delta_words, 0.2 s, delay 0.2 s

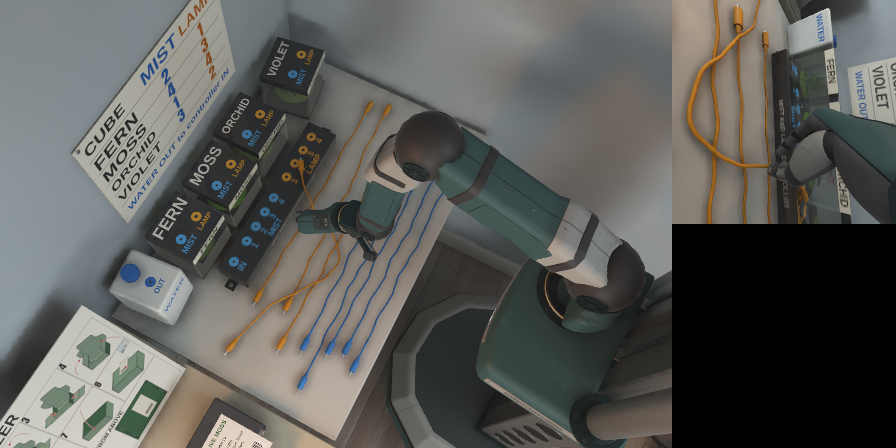R -30 1321 536, -7 85 52, -99 -1 -12, 6, tips 15 31 125, 16 60 126, 7 43 71. Base. Camera 1361, 1 93 37, 100 -2 0

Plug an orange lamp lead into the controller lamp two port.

R tipaway 0 open 10t500495500i499508499m500501504 B500500500
